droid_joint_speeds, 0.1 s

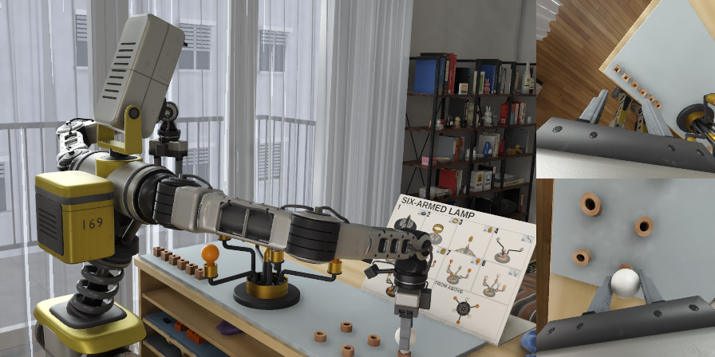R joints 80 76 -92 77 90 -78 -119, 420 -524 58, 0 0 -100, 87 50 0, 44. L joints 115 71 -95 106 -77 106 -118, 391 349 267, 0 1 -100, 43 -90 0, 60. Torso joints 441. Base. Camera -585 -1176 613, 66 73 -18, 74 -67 3

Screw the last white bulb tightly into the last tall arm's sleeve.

[0.06, 0.03, 0.04, 0.04, -0.01, -0.10, 0.01, 0.62, 0.00, 0.00, 0.00, 0.00, 0.00, 0.00, 0.00, 0.45, 0.001, 0.000, 0.000, 0.00]
